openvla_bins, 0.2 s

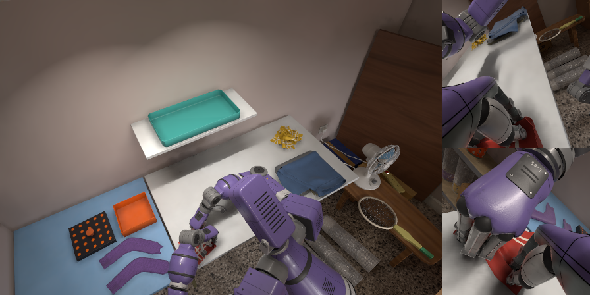R -109 422 1393, -2 64 77, -69 55 -47, 0, tips 15 37 126, 21 52 126, 2 51 126, -13 48 122. L -43 469 1345, 6 69 72, -67 56 -49, 2, tips 15 -34 125, 22 -52 126, 2 -50 126, -13 -48 122. Base. Camera 1329, -3 -67 -74

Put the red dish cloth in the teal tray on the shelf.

127 124 124 126 131 128 0 128 128 128 128 128 128 128 128 128 128 128 128 127 125 122 129 128 129 0 129 127 128 128 128 128 128 128 128 128 128 128 128 128 128
